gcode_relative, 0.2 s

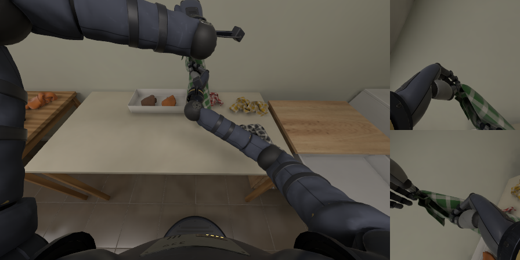R 686 16 1230, 81 53 24, 54 -84 6, 0, tips 13 43 125, 21 49 125, 3 49 126, -13 47 121, -28 49 109. L 683 11 1352, 81 15 -57, -57 -10 -82, 0, tips 21 -48 121, 23 -60 127, 5 -46 121, -13 -49 122, -28 -52 110. Base. Head 0 50. Camera 127 0 1473, 64 0 -77, 0 -100 0

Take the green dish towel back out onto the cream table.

T1 G91 G1 X-1.6 Y-9.0 Z1.1 A-3.6 B-0.8 C0.4 S0.0
T2 G91 G1 X-0.3 Y4.6 Z0.0 A0.0 B0.0 C-2.5 S0.0
